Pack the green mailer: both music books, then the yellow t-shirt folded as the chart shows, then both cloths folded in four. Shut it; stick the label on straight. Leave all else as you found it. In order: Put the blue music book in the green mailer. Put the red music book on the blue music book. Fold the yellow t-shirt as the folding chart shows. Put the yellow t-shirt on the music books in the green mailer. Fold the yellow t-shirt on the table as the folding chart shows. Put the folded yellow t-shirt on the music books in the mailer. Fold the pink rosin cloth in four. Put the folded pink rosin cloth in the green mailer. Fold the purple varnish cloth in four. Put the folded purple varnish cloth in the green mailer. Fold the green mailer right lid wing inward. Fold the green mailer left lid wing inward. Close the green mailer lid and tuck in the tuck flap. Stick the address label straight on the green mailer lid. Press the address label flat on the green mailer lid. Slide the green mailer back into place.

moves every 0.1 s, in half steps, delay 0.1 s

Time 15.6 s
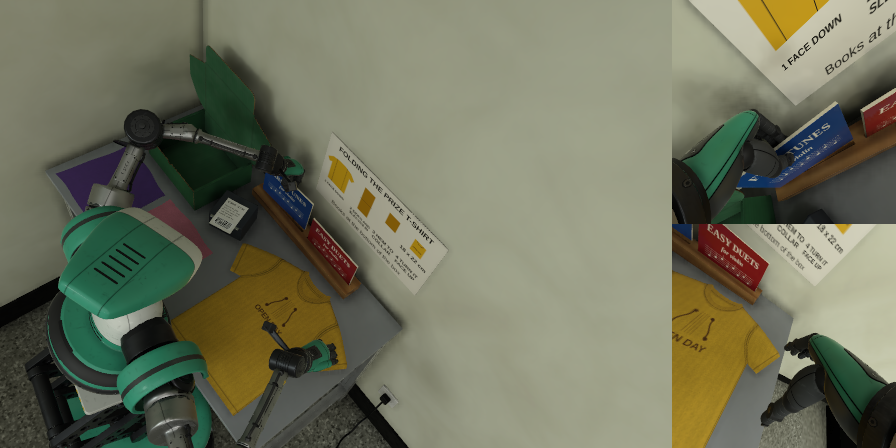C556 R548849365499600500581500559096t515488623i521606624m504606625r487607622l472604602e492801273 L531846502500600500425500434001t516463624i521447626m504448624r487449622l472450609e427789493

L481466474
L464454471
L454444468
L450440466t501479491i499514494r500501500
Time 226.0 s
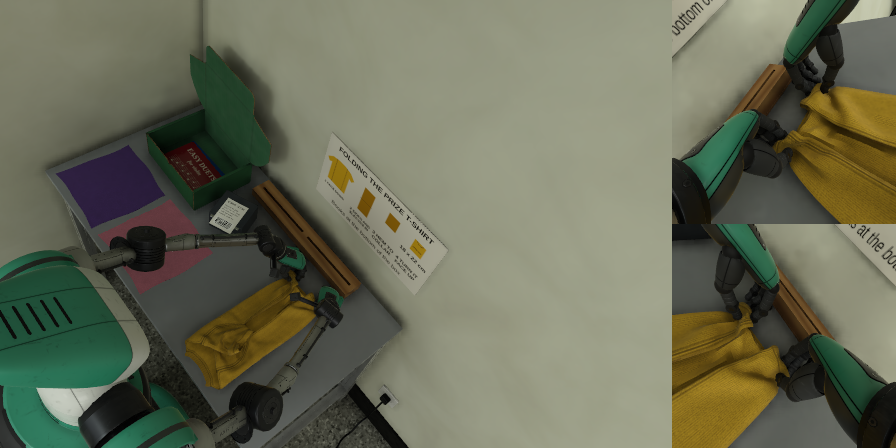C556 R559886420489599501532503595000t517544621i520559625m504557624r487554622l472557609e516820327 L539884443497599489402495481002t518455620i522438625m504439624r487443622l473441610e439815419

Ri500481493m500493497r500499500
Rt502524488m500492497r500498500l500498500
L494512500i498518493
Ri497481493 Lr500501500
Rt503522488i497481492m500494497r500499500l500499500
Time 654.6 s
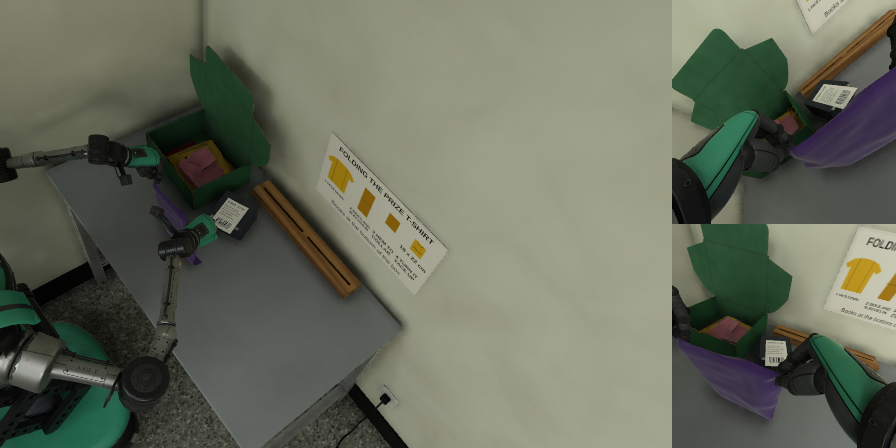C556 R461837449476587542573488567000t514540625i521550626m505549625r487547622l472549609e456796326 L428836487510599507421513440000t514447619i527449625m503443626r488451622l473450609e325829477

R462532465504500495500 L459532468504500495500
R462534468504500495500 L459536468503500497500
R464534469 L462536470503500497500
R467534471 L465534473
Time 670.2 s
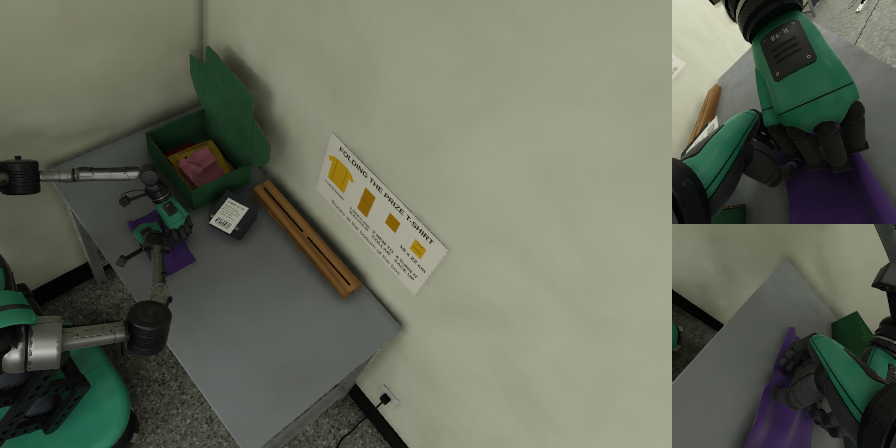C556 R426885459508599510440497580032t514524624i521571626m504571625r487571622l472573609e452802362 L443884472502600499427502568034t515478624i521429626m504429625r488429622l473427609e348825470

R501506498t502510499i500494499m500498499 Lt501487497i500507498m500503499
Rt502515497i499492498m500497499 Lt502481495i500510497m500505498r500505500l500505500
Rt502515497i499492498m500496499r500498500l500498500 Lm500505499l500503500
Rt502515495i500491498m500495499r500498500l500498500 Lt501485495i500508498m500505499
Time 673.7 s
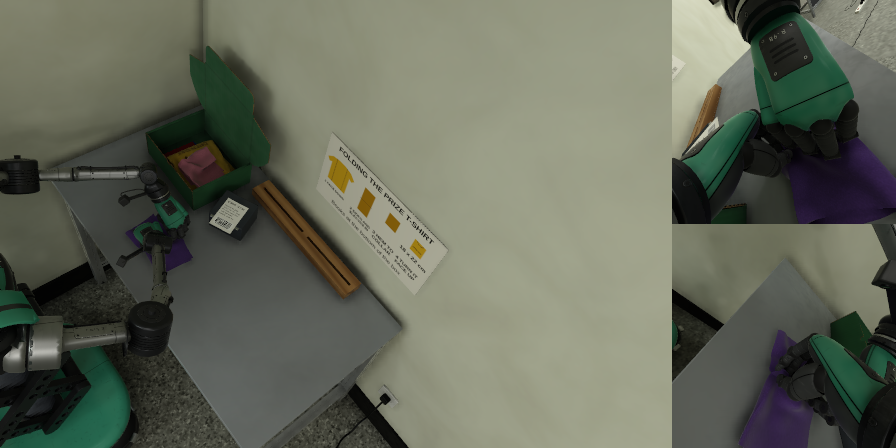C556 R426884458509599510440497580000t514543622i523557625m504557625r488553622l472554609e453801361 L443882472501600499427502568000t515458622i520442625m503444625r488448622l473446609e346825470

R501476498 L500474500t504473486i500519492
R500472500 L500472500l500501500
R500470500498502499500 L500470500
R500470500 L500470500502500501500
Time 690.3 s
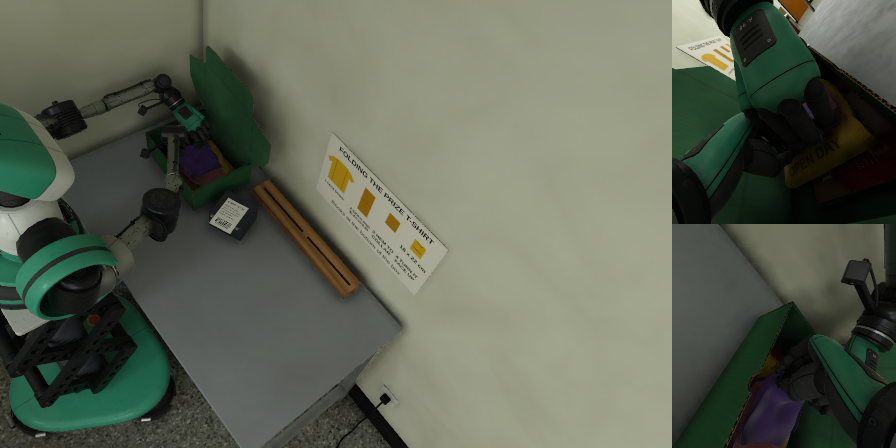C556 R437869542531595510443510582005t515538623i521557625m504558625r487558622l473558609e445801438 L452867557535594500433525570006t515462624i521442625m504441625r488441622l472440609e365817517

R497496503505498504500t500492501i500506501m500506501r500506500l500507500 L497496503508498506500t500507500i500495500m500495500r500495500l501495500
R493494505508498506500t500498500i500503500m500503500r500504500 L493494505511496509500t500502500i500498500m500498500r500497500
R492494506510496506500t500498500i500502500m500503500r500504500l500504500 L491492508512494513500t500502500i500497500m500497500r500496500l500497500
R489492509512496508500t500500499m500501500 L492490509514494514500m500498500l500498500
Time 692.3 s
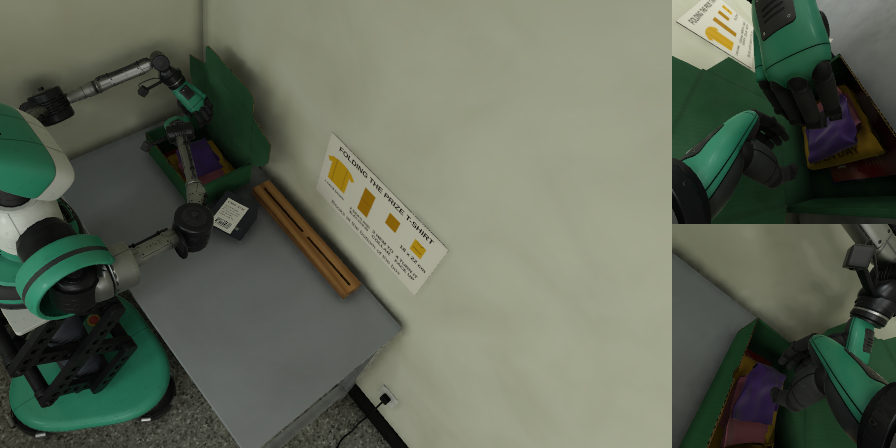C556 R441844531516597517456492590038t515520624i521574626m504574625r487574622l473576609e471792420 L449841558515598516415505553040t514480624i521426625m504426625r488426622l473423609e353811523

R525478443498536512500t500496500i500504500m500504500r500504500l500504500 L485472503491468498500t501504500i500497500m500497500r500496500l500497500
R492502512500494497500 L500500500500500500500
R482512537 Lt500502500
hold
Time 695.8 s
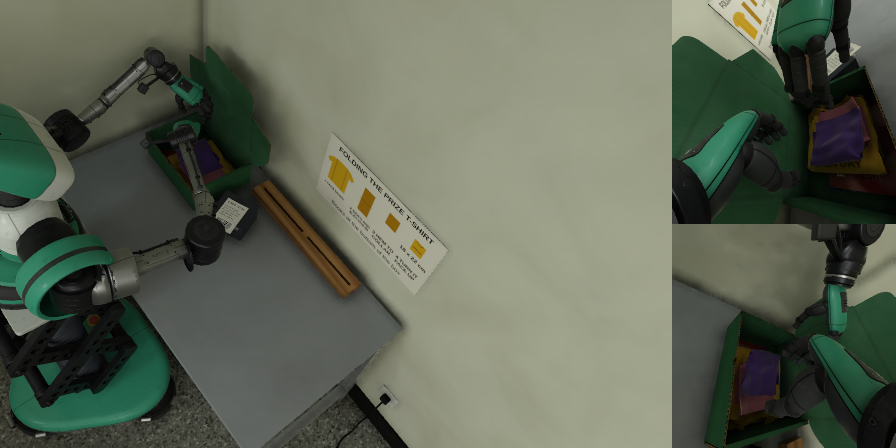C556 R448836522510599512480490597079t515500624i521594626m504594626r487594622l473593608e477789412 L449836559515598508408511537057t515489624i521417625m504417625r487417622l473416609e367823513

R537462471498528512500l499503499 L502482504487482497500t500492500i500504500m500502500r500506500l500505500
R536462470498530512500 L502482504488480495500t500499500i500502500m500501500r500502500l499500500
R536460470498530512500e515478473 L502482504488480495500t500496500i500505500m500505500r500505500l499504500
R536460473498530509500 L502484504488482495500t500497500m500505500r500506500
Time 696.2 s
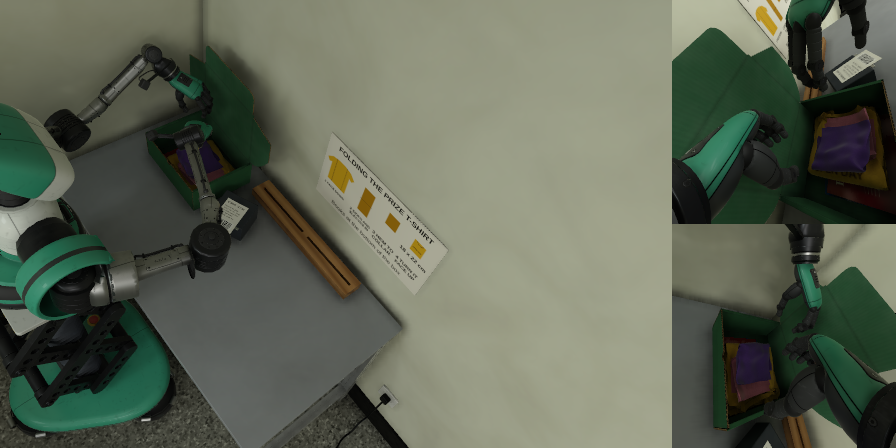C556 R455829516504599509502490600080t515499624i521594626m504594625r487595622l472595607e480786406 L450833559518598501404517524048t515483624i521421625m504420625r487422622l473419610e367823512

R538460474500528506500t500498500i500502500m500502500r500502500l500502499 L502484504491482495500t500494500i500507500m500507500l500506500
R538464477502526504500 L502486504492480494500t500496500m500505500r500506500l500504500
R542462478502526501500t500497500i500502500m500503500r500503500l500502499 L502486504495478490500t500497500i500505500m500505500r500506500l500504500
R547458479503528500500t500497500i500502500m500503500r500503500l500503498 L500486506496478486500t500497500i500505500m500505500r500505500l500504500
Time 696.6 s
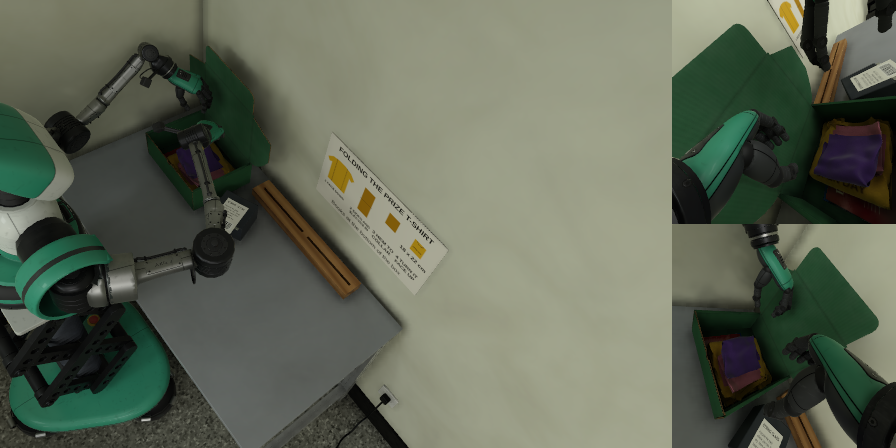C556 R465820511502600510524490597084t515497624i521597626m504596626r487597622l473596607e483783401 L450829560523597497403523507034t515478624i521429625m504429625r487430622l472426609e366825511

R552454482505530497500i500503500l499504498 L500488506497476485500t500496500i500505500m500505500r500505500l500505500
R558454484508530497500t500497500i499504500m501503500r500503500l499505498 L500488506501474483500i500505500m500505500l500505500
R560456488508528497500 L502488504503472481500t500496500i500505500m500505500r500504500l500505500
R562458492507528495500t500496500i500503500m500504500r500504500l499505497e503478487 L503488505504472480500t500496500i500504500m500505500l500505500
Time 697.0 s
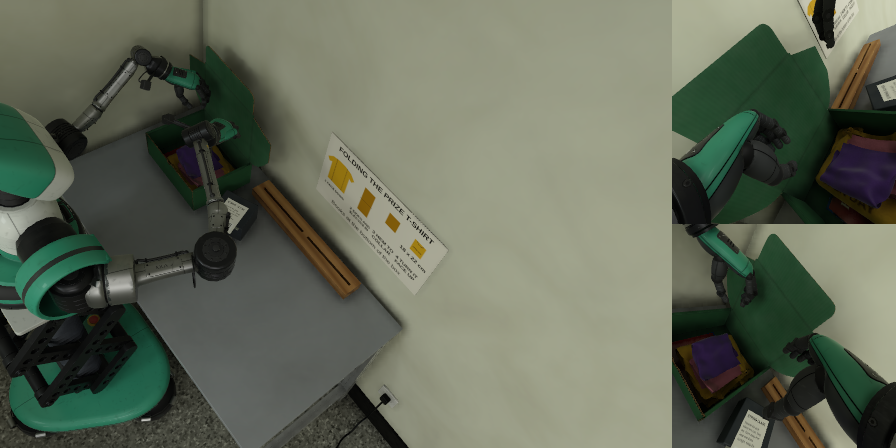C556 R477811508506599514544485589092t515493624i521601626m504600626r487600622l472600605e484779397 L451826562535594503407535489024t515474624i521435625m504435625r488435622l472432610e363831506

R559460495508526494500 L503490505505472478500t500496500i500505500m500505500r500504500l500506500
R556468503508524494500t500496499i500503499m500505500r500505499l500504498 L503492505507472480500t499496500
R549478510507522495500l501501500 L506492505507472480500t499496500i500504500m500504500r500504500l500504500
R543488521504520495500i500504499m500503500r500503500l501501500 L509492508508472481500t500495500e492528467
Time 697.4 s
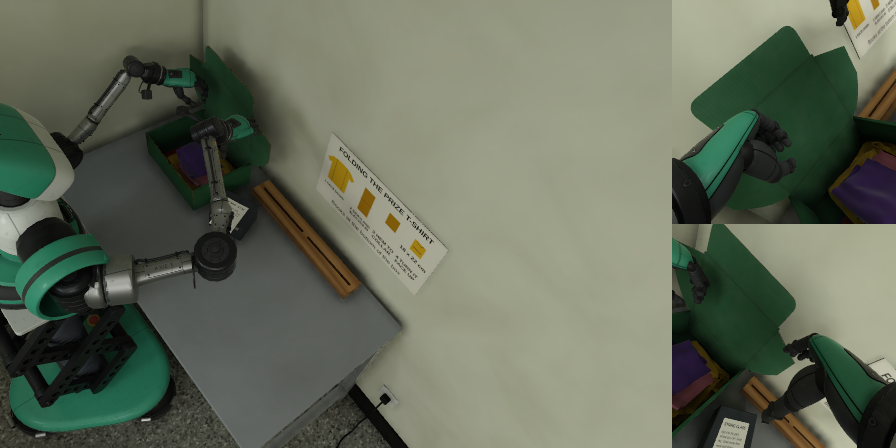C556 R489804509512598517558479579096t515489623i521604625m504605626r487605621l472604603e484776398 L452824563547587515417549473014t515469624i521440625m504440625r488440622l472438610e362838499

R539498528504518495500l500501500 L511496509508472481500t500495500i500503500m500503500r500503499l500503500e484524476
R540508537504516495500 L515496510510472479500t500495500m500502500e476518482
R540516539504516495500 L519496511511470481500t500494498i500504499m500502499r500506500l500506500e487516478
R534520537503512497500 L519496511511474483500t502484494i500509497m500505498r500507500l500507500e498512477
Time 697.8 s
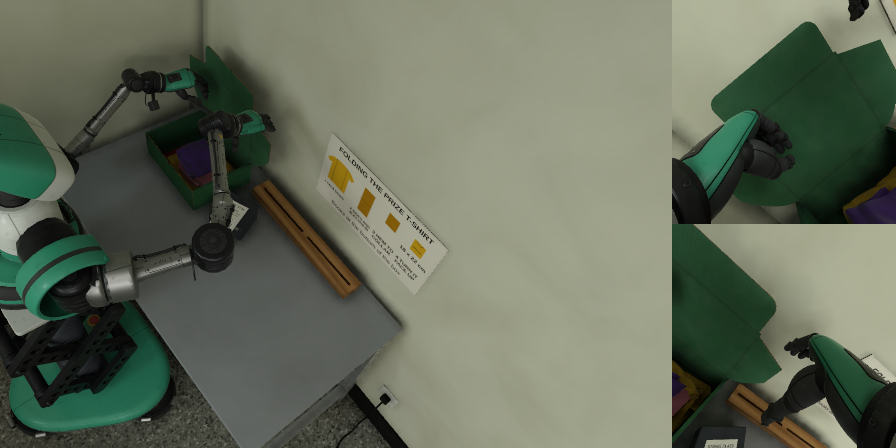C556 R496805515516597518566476571096t515488623i521606624m504606626r487607622l472604602e481776405 L455823566553580528430560462006t515464624i521443625m504443625r488442621l472441610e359842494

R526526528503508497500 L518500510510478485500t500497500i500505500m500505500r500503500l500505500e503510481
R515528516 L513500509506484490500i500502501m500503501r500503500l501503499e502504491
R505532507501502498500 L510500506504490495500i500503500m500503501
R502534501 L509498505503496497500t500498501i500503500e500498506
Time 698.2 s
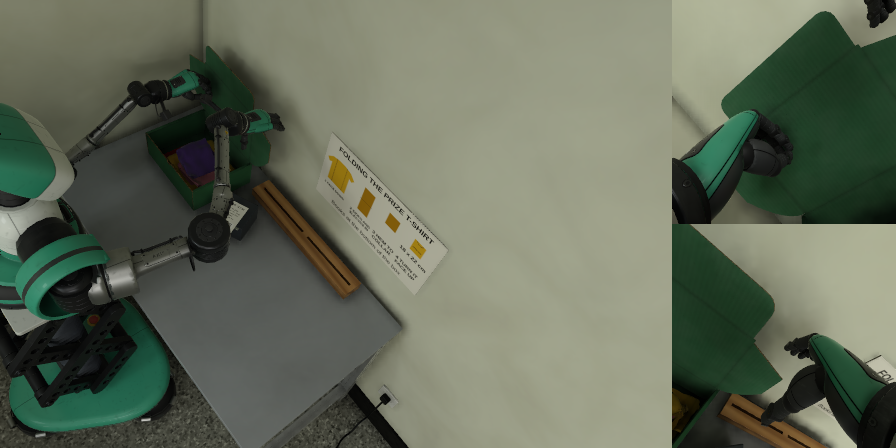C556 R501810520518597518569474568096t515488623i521606624m504606626r487607622l472605602e479779409 L458823569555573540441568456000t515460624i521447626m504448625r487448622l473447609e359843492

R500540500 L507500504503496497500t500497500i500502500m500501500e495496509
R498546499 L505500507t501489497i499507498m500503499e495496509
R500544500 L506500505501496498500t503478490i499513494m501506497e496496507
R500544500 L505500504t503476489i499514494m501507497e496498507
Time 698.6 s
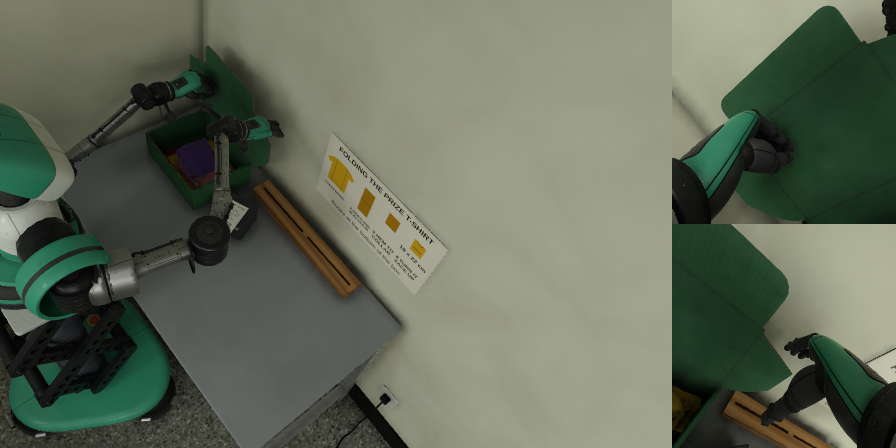C556 R501820520518597518569474567096t515488623i521606624m504606626r487607622l472605602e479783409 L460823570555572543444570455000t515457624i521449626m504450625r487449622l473447609e359842493

R500538500 L503500503501498498500t502486494i499509496m500504498e496498507
R498530499 L503500503t501496498i498504498m500501499e499498504
R500520497 Lt500501500i498502499m499500500e500498503
R500510500 Li499502499
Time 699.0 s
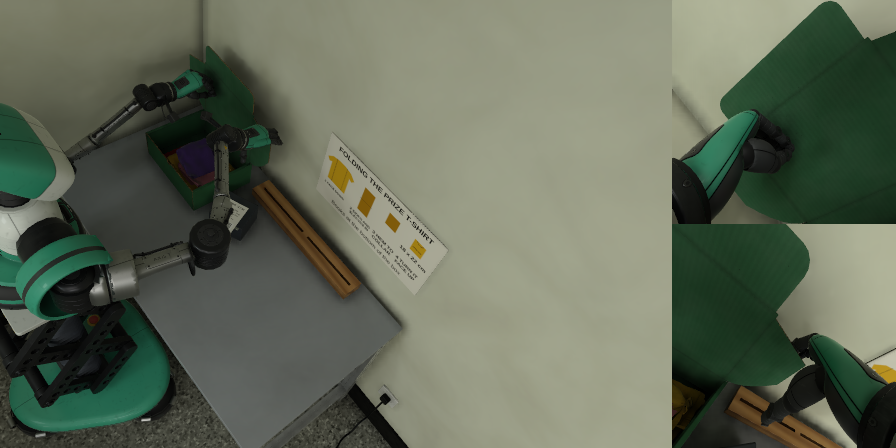C556 R501826520519597518569474567096t515488623i521606624m504606626r487607622l472605602e479786408 L461823571555571544445570455000t515457623i522449626m504451625r487449622l473447609e358842494

R500504500 Lm500500501
L500498500m501500500
hold
R498500499
R495500493
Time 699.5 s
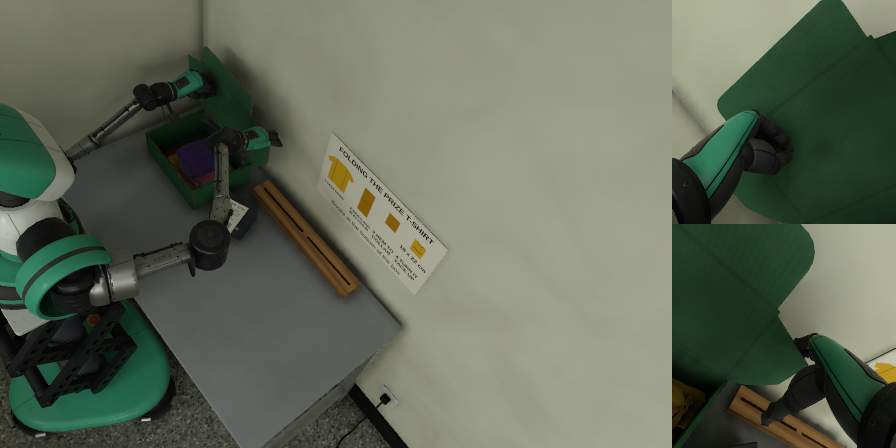C556 R501827520519597518569474567096t515488623i521606624m504606626r487607622l472605602e479786409 L461823571555571544445570455000t515458624i522448626m504450625r487449622l473447609e358842494

R492500488
R487500484500502500500
R483500480
R481500479500502500500
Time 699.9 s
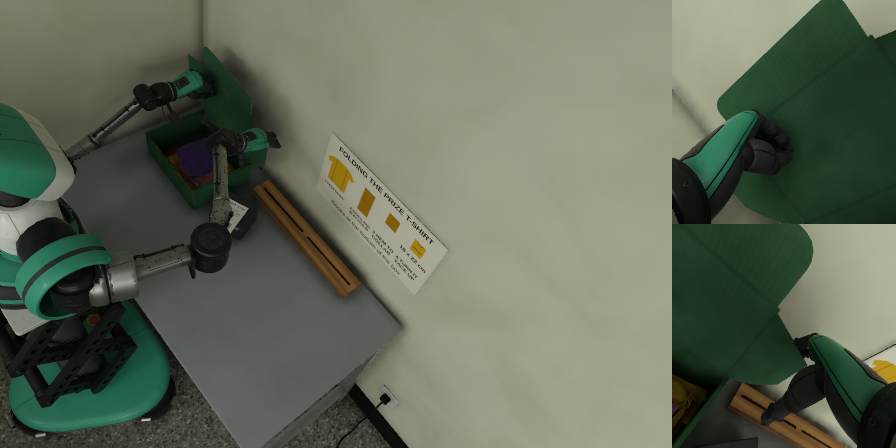C556 R499827518519597518570474567096t515488623i521607624m504606626r487607622l472605602e481786406 L461823571555571544445570455000t515458624i522448625m504451625r487449622l473447609e358842494

R478500479500502500500e507494485
R475500484500504500500
R470500485500504500500
R467500490500504500500i500498501
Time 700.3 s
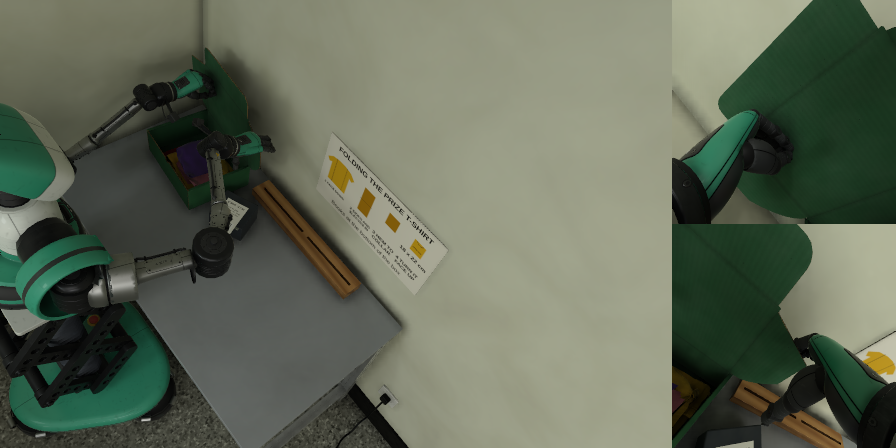C556 R495827513519596518572474565096t515488623i521607624m504606626r487607622l472605602e482786403 L461823571555571544445570455000t515458624i522448625m504451625r487449622l473447609e358842494

R465500491500504500500
R464500496
R463500500 Li500503499
R462500504
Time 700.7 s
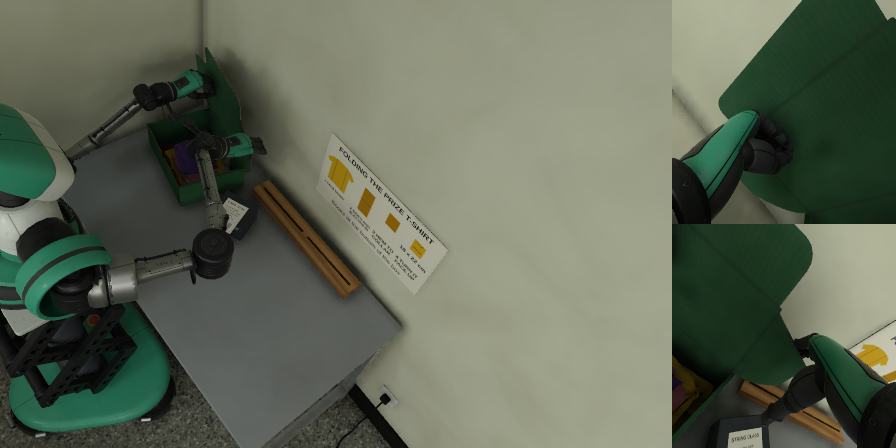C556 R488827512519596518573474563096t515488623i520605624m504606626r487607622l472605602e481786404 L461823571555571544445570455000t515458624i522448625m504451625r487449622l473447609e358842494

R465500507
R467500511i501500500 Lt500497499
R467500514e490496521
R469500518e488492526
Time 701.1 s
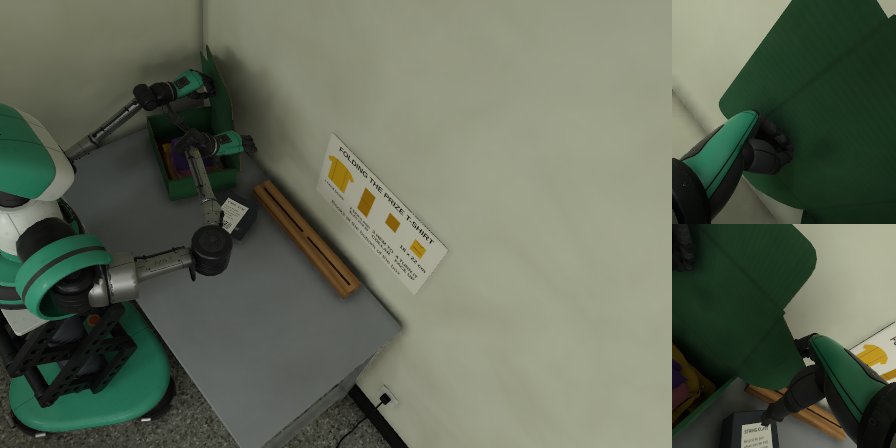C556 R481827513519596518573474563096t515488623i521604625m504606626r487607622l472605602e480786407 L461823571555571544445570455000t514458624i522449625m504450625r487449622l473447609e358842494

R472500521i501501499 Lm500501500
R475500523i501502499
R479500524i501503499
R485500521498500499500
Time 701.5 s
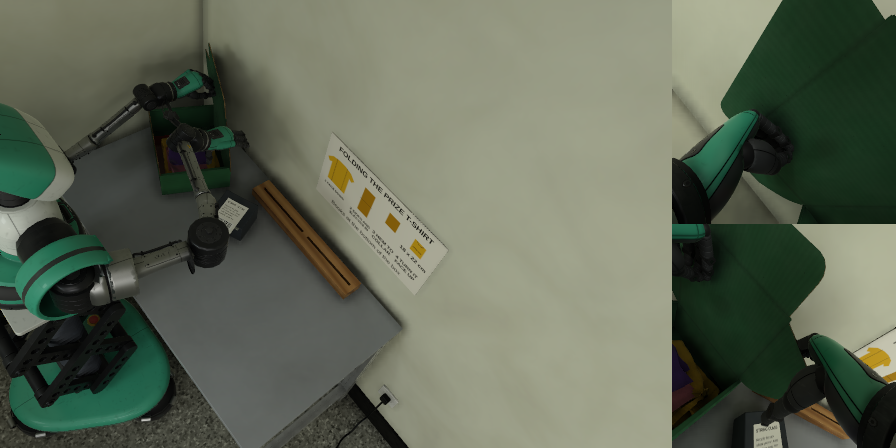C556 R475827518519597518573474563096t515488623i521603625m504606626r487607622l472605602e477786412 L461823571555571544445570455000t514458624i522449625m504450625r487449622l473447609e358842494

R489500517i501505498 Lt500498499
R492500509
R496500505i501503499
hold
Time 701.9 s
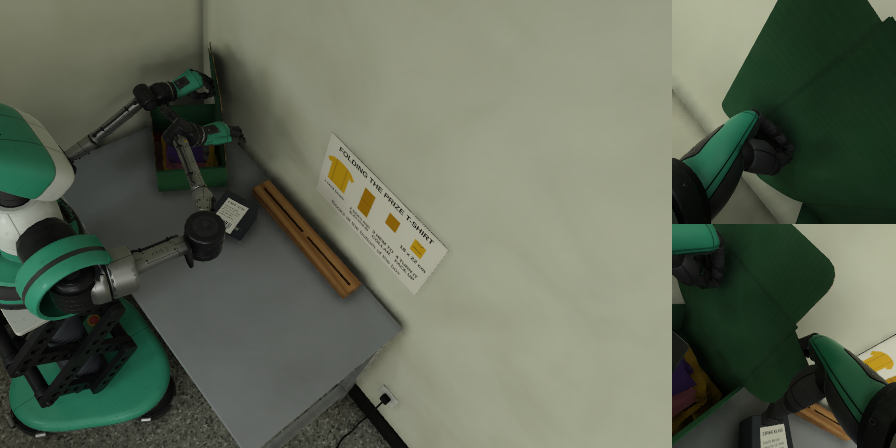C556 R473827520519597517573474563096t515488623i521604625m504606626r487607622l472605602e476786415 L461823571555571544445570455000t514459624i522450625m504451625r487449622l473447609e358842494

hold
Ri500502499
hold
R500496500i500499500 L497500497499500502500i500501500
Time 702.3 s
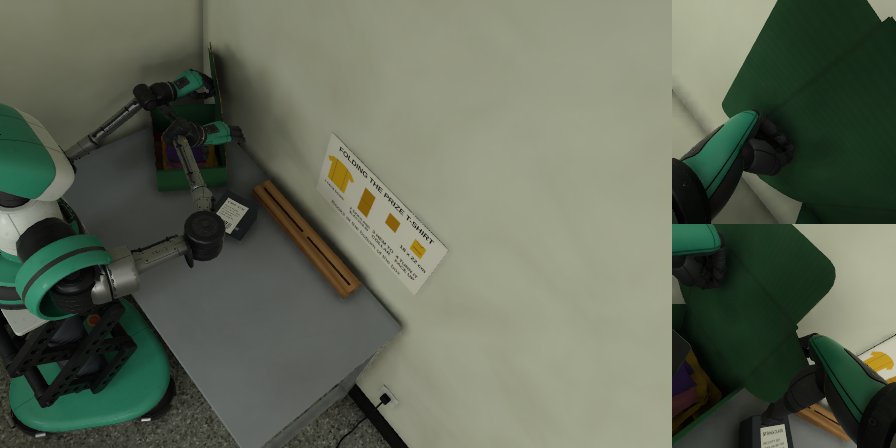C556 R473827520519597517573474563096t515488623i521607624m504606626r487607622l472605602e475786415 L461823571555571544445570455000t514459623i522450625m504451625r487449622l473447609e358842494

R501488498 L491502489496502505500t500500499i500498501m500498500r500498500l499498501
R500478497 L486504480492504509500t500504500i501494500m500494500r500494500l499494501
R501468496i500503499 L478504471490506515500t500507501i501492500m500493500r500492500l500494500
R502462494i500503499 L473504467487506518500t500506501i499494500m500494500r500495500l500495500
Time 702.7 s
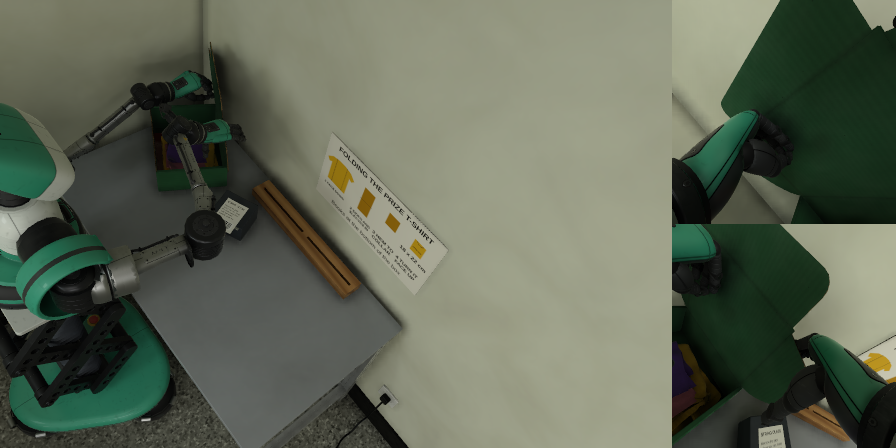C556 R473823520520597517573474563096t515488623i521603625m504606626r487607622l472605602e476784415 L458824567552576539440565454002t514462623i523445625m504446625r487444622l472443609e356842495

R504462493 L472506465486508520500t500506501i499494500m500494500r500495500l500494500
R504466493i500501500 L476508466485508521500i499496500m500495500r500496500l500495500
R504470493e505480491 L478510468483508523500t501503500m500496500r500496500l500496500
R505472491r500499500 L479512469483506523500t501503500i500497500m500496500r500497500l500497500
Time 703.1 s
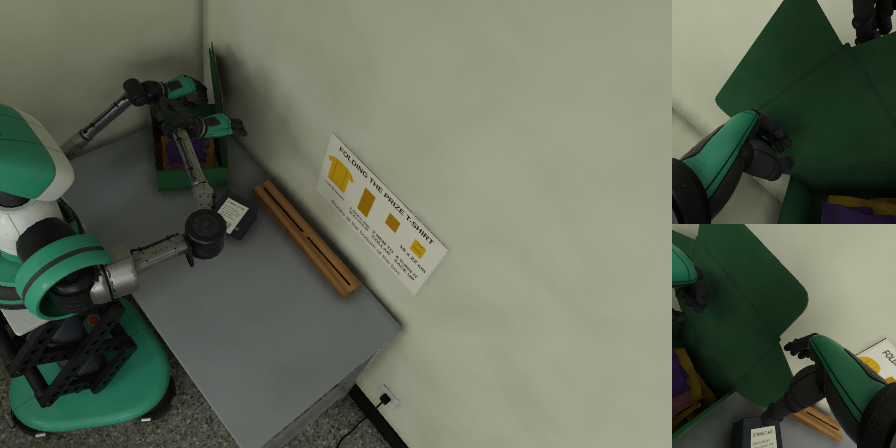C556 R474816518520597517573474563096t515488623i521605624m504606626r487607622l472605602e477781413 L452826559541587528429550451014t514467624i522439626m504439625r487439622l472437609e353841497

R505474488499498502500 L479516469485506524500r500498500
R506474487t500501500i500499500m500499499l500499501 L480520468484508525500t500503500i499498500m500497500r500497500l500497500
R509474487 L480520468482508527500t500502500r500498500
R509476487500498500500m500499500 L480520468482506527500t500502500i500498500m500498500r500497500l500497500
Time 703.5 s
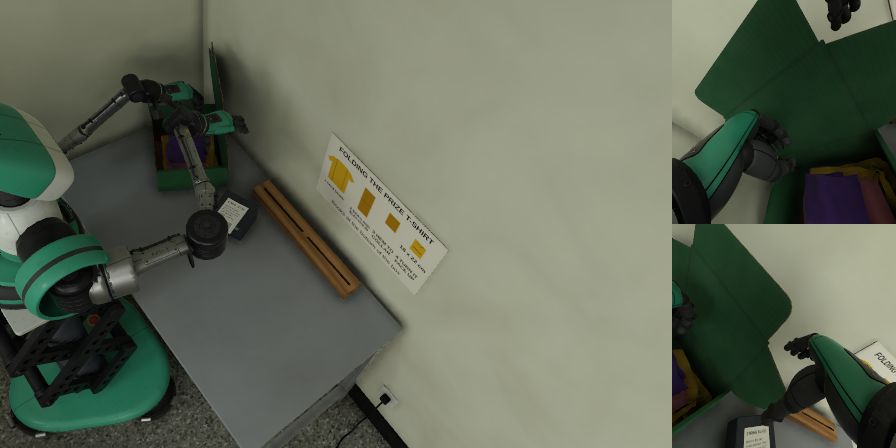C556 R475811516519597517572475564096t515489623i521605624m504605625r487606622l472604602e478779411 L447830552526595516419531450020t515471624i521436626m504436625r487435622l472433609e353839500

R510478485499498502500 L479522469485506527500
R510478482499498502500r500499500 L478526468485508527500t500502500i500497500m500498500r500498500l500498500
R510480482499498502500 L476526469485508527500t500502500
R511480483t500503501i500497501m500497500r500497500l500498501 L472528471485508527500t500502500i500498500m500498500r500498500l500498500
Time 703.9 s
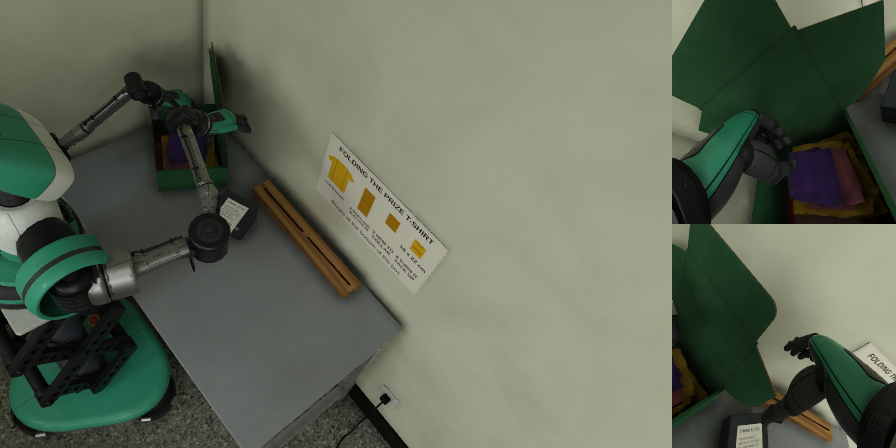C556 R478806512518597517572475565096t515489623i521605624m504605625r487605622l472603603e480777408 L442836545508600504413509452024t515472624i521434626m504434625r487433622l473431609e354838502

R513482485499496502500 L468530470486510525500r500499500l500499500
R516484485t500506501i500494501m500496500r500497500l500497501 L460532466489512525500t500501500r500499500l500499500
R520486480t500504501i500497501m500501500r500496500l500499501 L453534463489512525500
R518484479500498500500t500509502i500495501m500498500r500494500l500496502 L449536462488514526500t500501500i500499500m500499500
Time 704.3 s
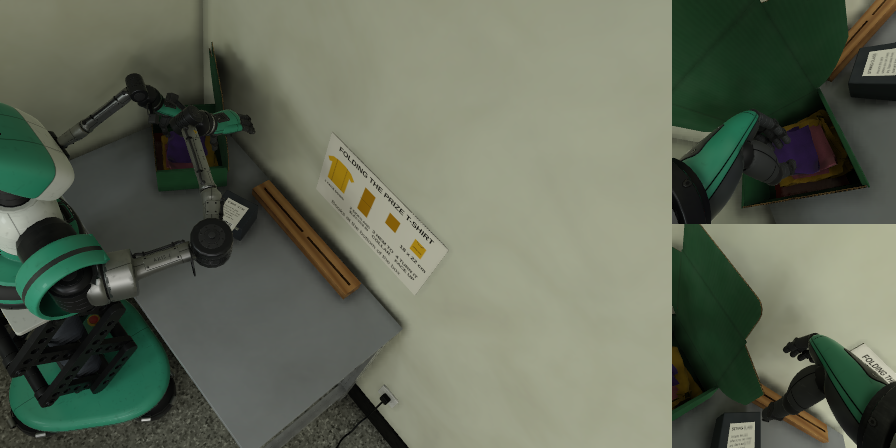C556 R481803509517597516571476567091t515495624i521599626m504602625r487601622l472600604e482776404 L434843538490599496409490459026t515473624i521433626m504433625r487432622l473430609e351838503

R521484478499496502500t500501500i500499500m500499500r500500499l500495503 L449536462488514526500
R521486481499496502500t500503500i500494500m500493500r500497500l501494503e509492474 L452538464491514523500l500499500
R520490483i500498499m500489500r500496500l501495502e507492480 L459538471493512518500
R516492487499498502500t500506499i500494499m500488500r500490500e505492485 L472538481494510513500
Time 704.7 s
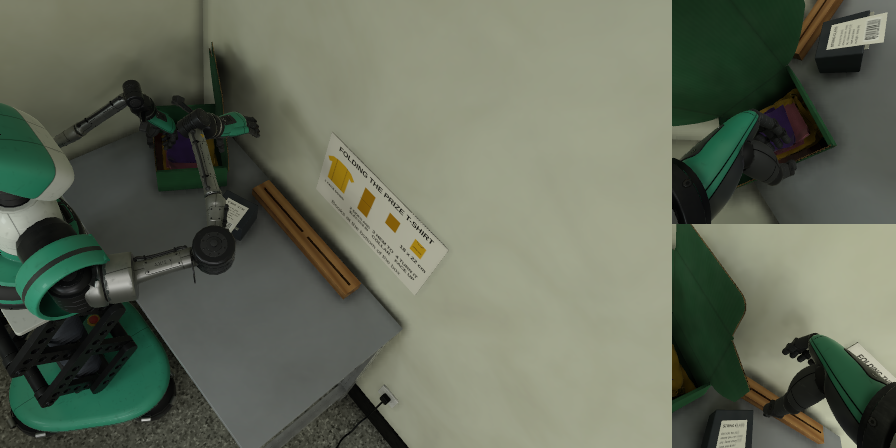C556 R485800505516597516569477568081t515499625i521594626m504595625r487597622l473594607e484775399 L423851530474596491409472469028t515474624i521432626m504432625r487432622l473429609e346839502

R512494492t500508500m500495500r500495500l500497501e503500490 L485534490
R512496495t500509500i500495500m500495500r500495500l500494501e502502494 L495532496500502503500
R511498496t500504500i500494500m500495500r500495500e501498496 L498534499502502501500
R511496499499500502500t500503500i500493501l500494501e500498500 L500534500500502500500
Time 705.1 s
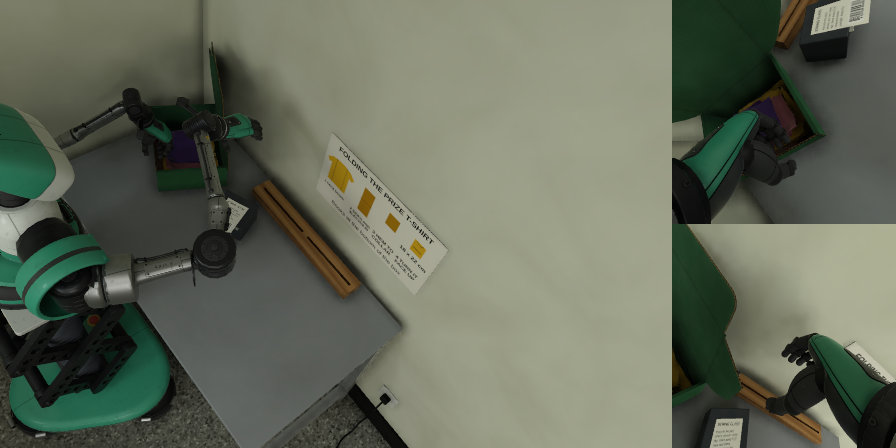C556 R488799504515598516569478569065t515507625i521588625m504587625r487589622l473587609e484775397 L421858529470595491409469472028t515474624i521432626m504432625r487432622l473429609e343841500

R508498499t500502500i500494500m500495500r500495500e499498504 L500530500
R507500501t500503500i500495500m500495500r500495500l500495500 L498528499500502500500
R507496501i500496500m500495500r500495500 L500518500
Rt500503500i500497500m500497500r500496500 L500514500
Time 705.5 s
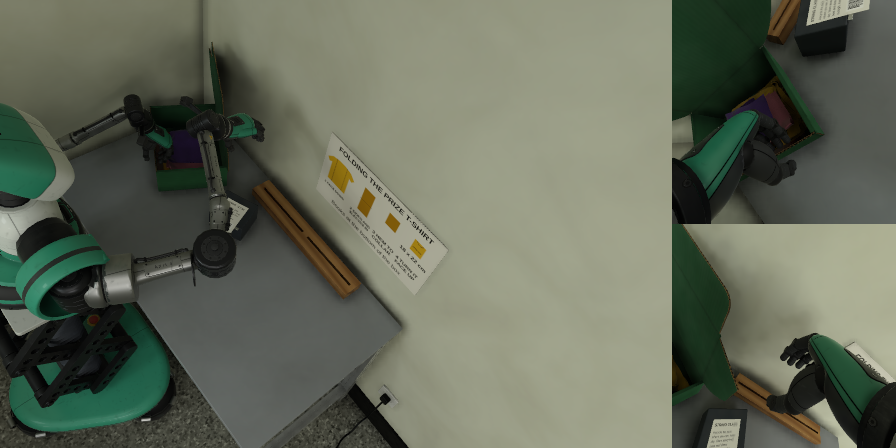C556 R490799504515598515569479569056t515510625i521581625m504581625r487582622l473582609e484775397 L421864529470595491409469473028t515474624i521432626m504432625r487432622l473429609e341842498

Rt500503500
Rt500503500
Rt500504500i500497500m500498500
Rt500501500i500499500m500500499
Rt500501500m500501500 Lt500496500i500505500m500504500r500505500l500504500
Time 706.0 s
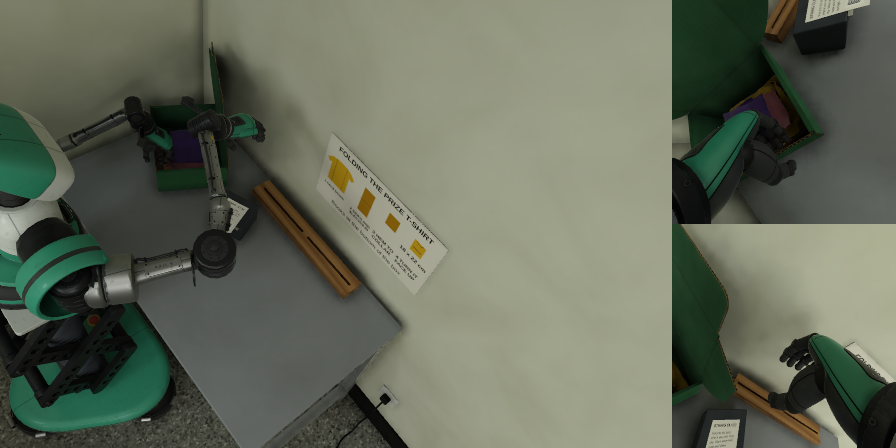C556 R490799504515598515569479569049t515514625i521578625m504578625r487580622l473581609e484775397 L421864529470595491409469473028t515474624i521432626m504432625r487432622l473429609e341842498

Ri500501500m500501500 Ll500505500
Ri500501500 Lt500496500i500505500m500504500l500505500
Lt500499500m499500500l500503500
L500500500t501493499i500504499m500501500
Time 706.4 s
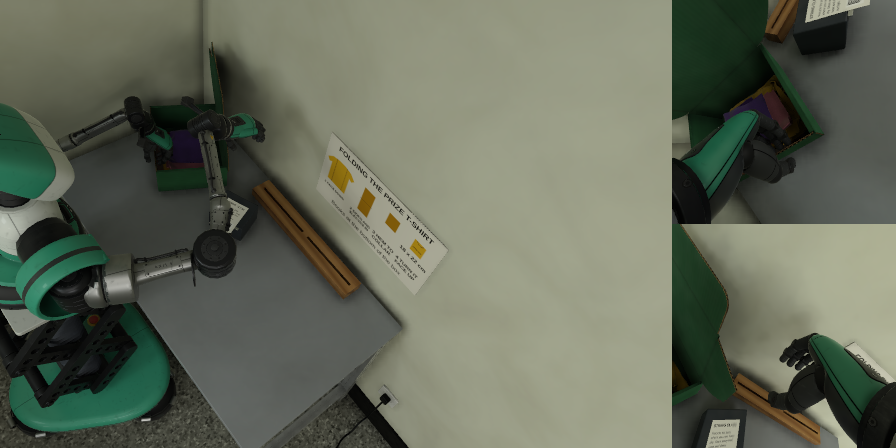C556 R490799504515598515569479569050t515514625i521579625m504580625r487580622l473581609e484775397 L421864529470595491409469473019t515470624i521437626m504435625r487437622l473435609e341842498

Lt500499500i500501500m500502500
Lt501496499i500503499m500502500
Lt500502500i500499500
Lt500498500i500504500m500503500r500505500l500505500
Lt500499501m500505500
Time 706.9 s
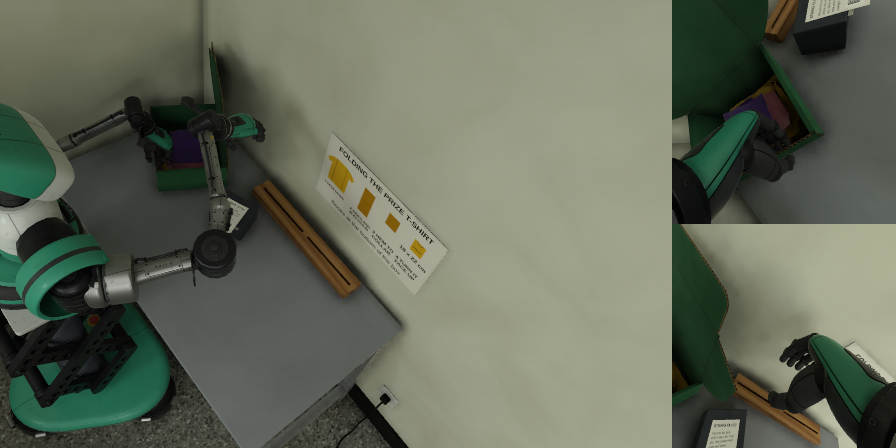C556 R490799504515598515569479569050t515514625i521579625m504580625r487580622l473581609e484775397 L421864529470595491409469473014t515467623i521439625m504437625r487437622l473435609e341842498

hold
Li500501500m500501500r500502500l500502500
Lt500497499i500502499r500505500l500504500
Lt500493497i500505498m500501499
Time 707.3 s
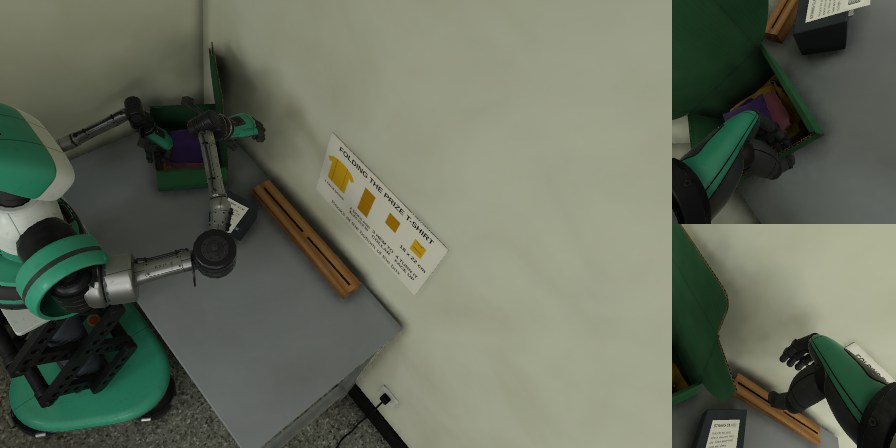C556 R490799504515598515569479569050t515514625i521579625m504580625r487580622l473581609e484775397 L421864529470595491409469473009t516465624i521442625m504441625r487442622l472441609e341842498

Lt501489496i499507498m500502499r500503499
Lt501486495i499508497m500504498r501505498
Li499507497
Lt501487495i500508497m501504499l500501500
Li500508497l500502500
hold
Lt501487495i499509497m500503499
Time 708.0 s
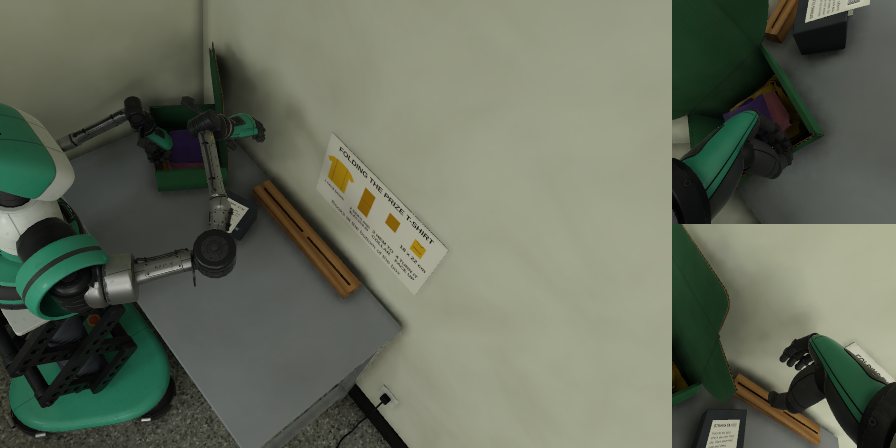C556 R490799504515598515569479569050t515514625i521579625m504580625r487580622l473581609e484775397 L421865529470595491409469474000t515460623i521446624m504444624r488445622l473446609e341842498

Ll500501500
Lt502486495
Lm500503499l500501500
hold
L500500497
L502500494500498500500
L506498490500496500500
L510498485500494500500
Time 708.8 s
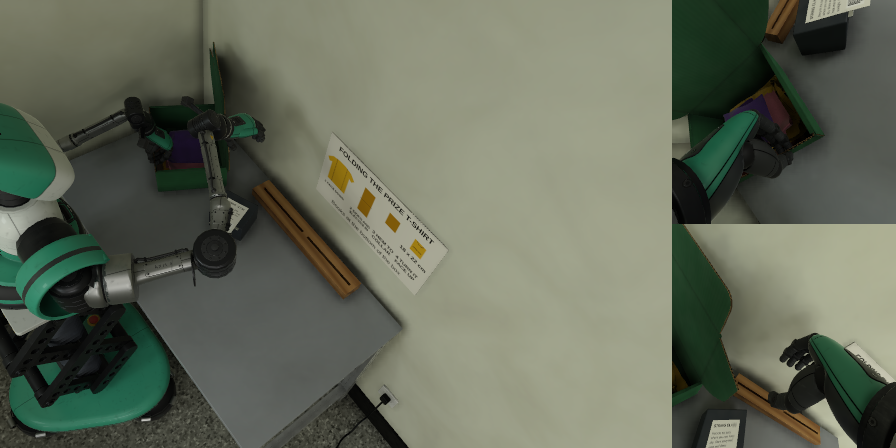C556 R490799504515598515569479569050t515514625i521579625m504580625r487580622l473581609e484775397 L422864528471595491409469472000t516460623i520446625m504444624r488445622l473447609e342842498

L514498480500494500500
L515498479500492500500t502485494i500509497m500504499r500503499l500501500
L515498479500492500500
L515498479500492500500
